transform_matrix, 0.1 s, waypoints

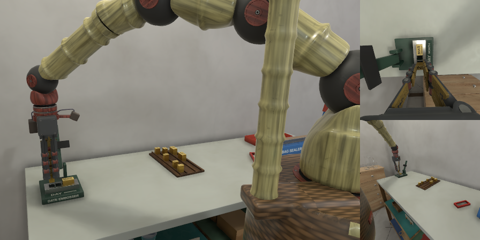R 422 674 884, 0 -1 -100, -94 -33 1, 19. Camera -480 420 1281, 96 -15 -25, -14 -99 3
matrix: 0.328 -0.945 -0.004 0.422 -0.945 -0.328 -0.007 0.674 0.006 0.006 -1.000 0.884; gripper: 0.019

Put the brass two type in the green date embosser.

matrix: 0.325 -0.946 -0.002 0.422 -0.946 -0.325 -0.004 0.675 0.003 0.003 -1.000 0.880; gripper: 0.009
